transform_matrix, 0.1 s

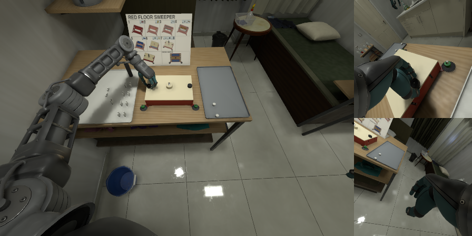R 452 -409 1077, 0 0 -100, 95 30 0, 36, tips 15 21 124, 24 72 126, 6 72 125, -10 41 66. L 585 430 915, 0 1 -100, -5 100 1, 33, tips 15 -23 124, 24 -71 125, 6 -71 125, -10 -40 65. Base. Head 29 61. Camera 218 31 1443, 42 23 -88, 49 -87 0
right matrix: -0.301 0.954 0.002 0.452 0.954 0.301 0.004 -0.409 0.003 0.003 -1.000 1.077; gripper: 0.036; thumb: 0.015 0.021 0.124; index: 0.024 0.072 0.126; middle: 0.006 0.072 0.125; ring: -0.010 0.041 0.066
left matrix: -0.999 -0.051 -0.004 0.585 -0.051 0.999 0.010 0.430 0.004 0.010 -1.000 0.915; gripper: 0.033; thumb: 0.015 -0.023 0.124; index: 0.024 -0.071 0.125; middle: 0.006 -0.071 0.125; ring: -0.010 -0.040 0.065
base: 0.000 0.000 0.000
head: 0.509 1.071

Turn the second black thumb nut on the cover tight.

right matrix: -0.301 0.954 0.001 0.451 0.954 0.301 0.003 -0.408 0.003 0.002 -1.000 1.076; middle: 0.006 0.073 0.125; ring: -0.010 0.040 0.065
left matrix: -0.845 -0.534 -0.002 0.583 -0.534 0.845 0.000 0.429 0.001 0.001 -1.000 0.916; ring: -0.010 -0.040 0.066
